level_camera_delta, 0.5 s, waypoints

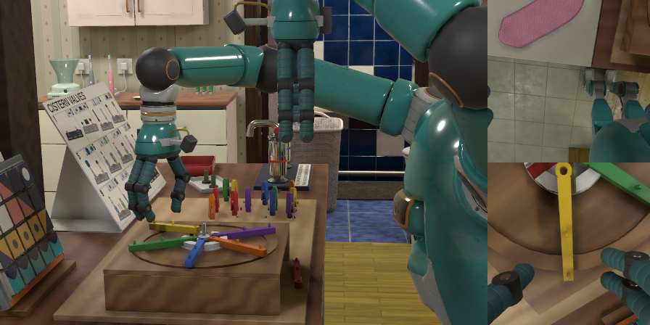R -148 344 1280, -1 100 -5, -62 -4 -79, 57, tips 0 -39 146, 12 35 147, -12 35 147. L 60 142 925, 0 100 0, 5 0 100, 126, tips 0 75 145, 12 -74 147, -12 -74 147. Base. Camera 466, 0 20 98, 100 2 0

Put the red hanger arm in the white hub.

R689493464509441506564t500470499i500532500m500532500 L500500500
